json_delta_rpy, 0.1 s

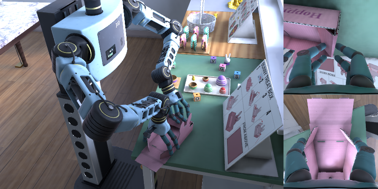R 346 -123 782, -1 0 -100, -97 24 1, 112, tips 19 -69 129, 19 64 131, -19 77 125, -19 -77 125. L 399 42 795, 55 -28 -79, 23 96 -18, 21, tips 19 18 131, 19 -19 131, -19 -18 131, -19 18 131. Base. Camera 647 -873 1648, -35 72 -60, 92 39 -7

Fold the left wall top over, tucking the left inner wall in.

{"right": {"thumb": {"thumb_x": 0.0, "thumb_y": 6.4, "thumb_z": 3.7}, "index": {"index_x": 0.0, "index_y": -6.8, "index_z": 3.4}, "middle": {"middle_x": 0.0, "middle_y": -1.7, "middle_z": 0.9}}, "left": {"position": {"x": -0.8, "y": 2.0, "z": -0.7}, "rotation": {"roll": -1.7, "pitch": -2.9, "yaw": 0.7}, "grip": 0.18}}
